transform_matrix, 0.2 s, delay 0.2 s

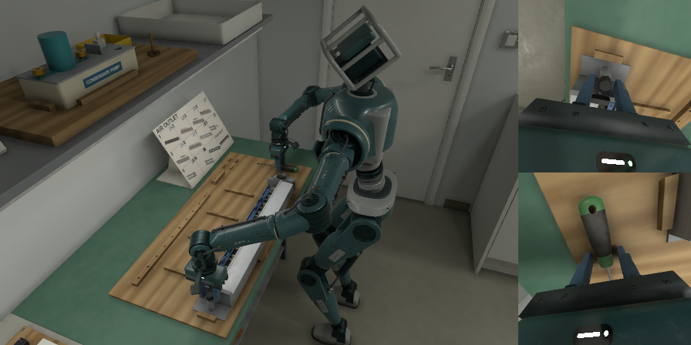R 354 -91 845, -7 0 -100, 1 100 0, 44. L 304 681 899, 0 0 -100, 100 0 0, 34. Base. Camera -115 1262 1828, 32 -75 -58, -93 -37 -3
right matrix: -0.998 0.014 -0.065 0.354 0.013 1.000 0.005 -0.091 0.065 0.004 -0.998 0.845; gripper: 0.044
left matrix: -0.003 1.000 0.000 0.304 1.000 0.003 0.004 0.681 0.004 0.000 -1.000 0.899; gripper: 0.034
base: 0.000 0.000 0.000

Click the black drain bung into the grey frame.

right matrix: -0.998 0.013 -0.065 0.354 0.013 1.000 0.004 -0.091 0.065 0.003 -0.998 0.857
left matrix: -0.001 1.000 -0.001 0.304 1.000 0.001 0.005 0.681 0.005 -0.001 -1.000 0.908
